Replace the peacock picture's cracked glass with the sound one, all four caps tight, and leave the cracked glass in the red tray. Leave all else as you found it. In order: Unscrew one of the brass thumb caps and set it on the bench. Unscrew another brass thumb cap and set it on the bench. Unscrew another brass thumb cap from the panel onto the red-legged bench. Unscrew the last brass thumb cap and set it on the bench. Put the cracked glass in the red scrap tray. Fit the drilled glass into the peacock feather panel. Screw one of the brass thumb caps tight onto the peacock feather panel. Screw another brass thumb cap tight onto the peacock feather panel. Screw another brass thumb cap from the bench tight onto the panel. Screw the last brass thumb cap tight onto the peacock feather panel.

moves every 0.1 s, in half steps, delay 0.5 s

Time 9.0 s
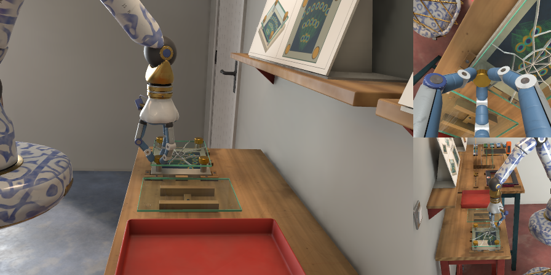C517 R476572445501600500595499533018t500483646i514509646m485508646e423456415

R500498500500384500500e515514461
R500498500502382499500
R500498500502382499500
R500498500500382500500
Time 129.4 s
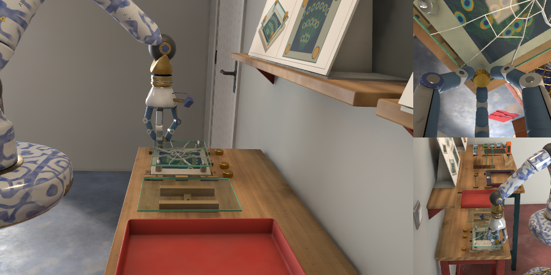C517 R472572485500600501415501447027t500479647i519511646m481511647e410463459

R500500500500384500500t500517492i482489489m520489489
R499500498500380500500t500518491i481488488m521489488
R501498497500380500500
R501498497500380500500
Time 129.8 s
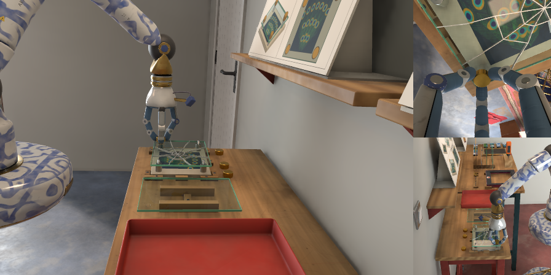C517 R472572485501600500427501431022t500481647i516510647m483509647e409463460

R500498500500382500500
R502498499500382500500
R501498497500382500500
R501498497500380500500
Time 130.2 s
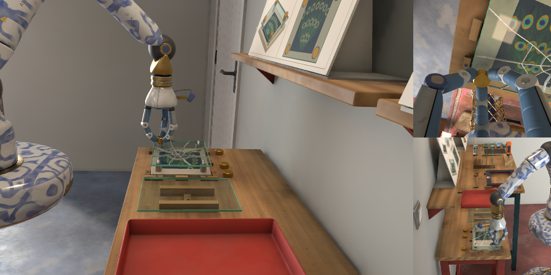C517 R472572485501600500500500400018t500483647i515509646m485508646e413461455

R502500499500380500500
R502500499498380501500
R502498499498380501500
R502498499501382502500
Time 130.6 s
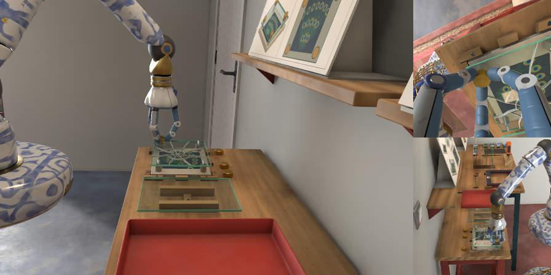C517 R472572485501600500577499436018t500483647i515509646m485509646e416460450

R502500499501382502500m519489488
R502500499500380500500
R502498499500380500500
R502500499500380500500m518488489
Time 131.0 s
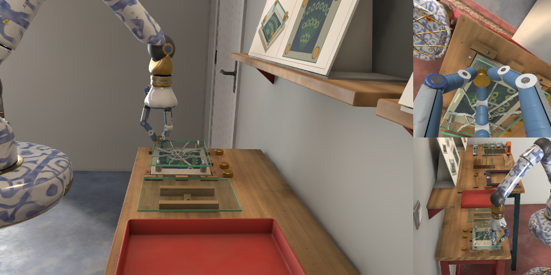C517 R472572485501600500598499519018t500483647i515508646m485509646e420460445

R502500499500380500500
R500500500500380500500
R500500500500382500500
R500500500500380500500e515504483
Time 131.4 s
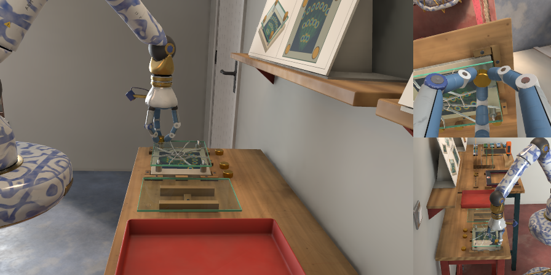C517 R472572485501600500549500587018t500483647i515508646m485509646e423460441

R500500500500380500500
R500500500500382500500
R500500500501382502500
R500500500501382502500
